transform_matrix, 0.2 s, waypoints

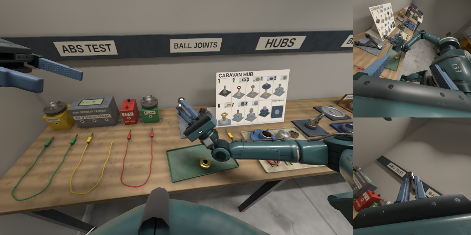R 466 -70 271, 55 61 58, -4 -67 74, 13. L 354 173 438, -5 -91 -40, -95 -8 30, 110. Base. Camera 113 -10 537, 74 -9 -66, -12 -99 0
right matrix: -0.835 -0.041 0.549 0.466 0.431 -0.668 0.606 -0.070 0.341 0.743 0.576 0.271; gripper: 0.013
left matrix: 0.302 -0.952 -0.051 0.354 -0.399 -0.078 -0.914 0.173 0.866 0.296 -0.403 0.438; gripper: 0.110
base: 0.000 0.000 0.000

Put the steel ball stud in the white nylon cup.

right matrix: -0.687 0.149 0.711 0.485 0.416 -0.722 0.553 -0.101 0.596 0.676 0.434 0.239; gripper: 0.000
left matrix: 0.301 -0.952 -0.051 0.354 -0.399 -0.077 -0.914 0.174 0.866 0.296 -0.403 0.438
